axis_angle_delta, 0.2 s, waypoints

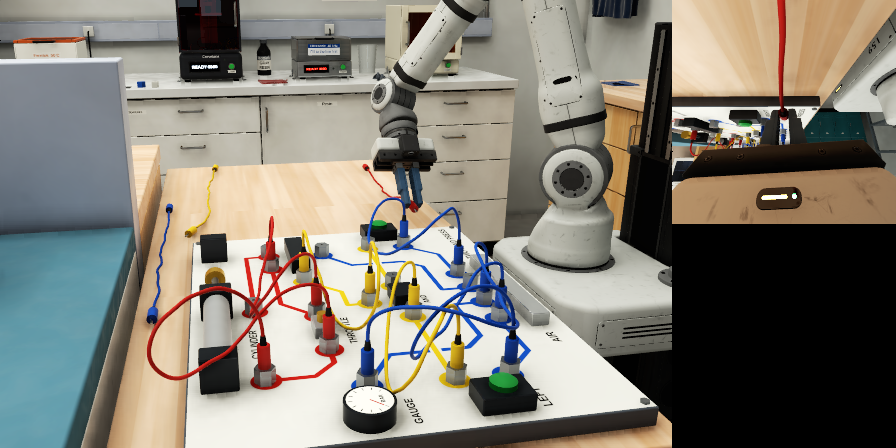R 345 -58 60, 1 69 -73, -100 -5 -6, 12. Base. Camera 701 1074 402, -18 -93 -31, -98 19 0

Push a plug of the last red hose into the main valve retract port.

position: 3.0 1.7 3.5; rotation: -0.79 -0.43 0.44 11.5; gripper: 0.0
base: 0.0 0.0 0.0
